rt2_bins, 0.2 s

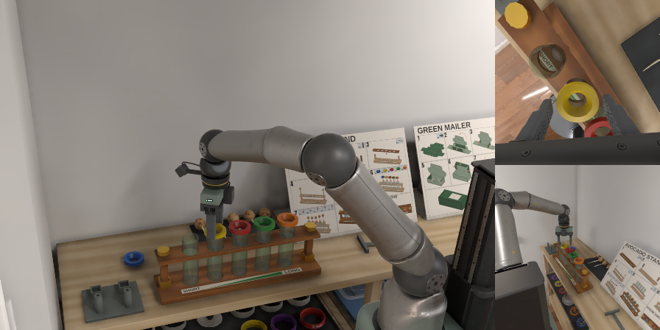R 410 -339 178, 0 0 -100, -51 -86 0, 65. Base. Camera 765 865 985, -30 -84 -45, -95 33 3

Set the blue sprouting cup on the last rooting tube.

0 135 123 143 127 127 128 104 128 128 128
